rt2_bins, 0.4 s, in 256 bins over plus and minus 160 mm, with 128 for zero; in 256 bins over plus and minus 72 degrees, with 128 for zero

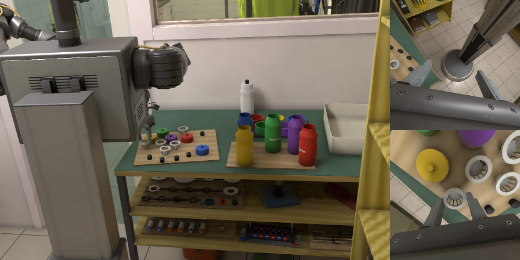R 543 -44 54, 0 0 -100, -47 -88 0, 48. L 327 82 288, -49 -42 -77, -65 76 0, 95. Base. Camera -1056 -476 830, 90 11 -41, 9 -99 -7

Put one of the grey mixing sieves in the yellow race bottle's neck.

0 112 74 172 128 128 137 152 128 128 128 128 128 128 35 128 128 128
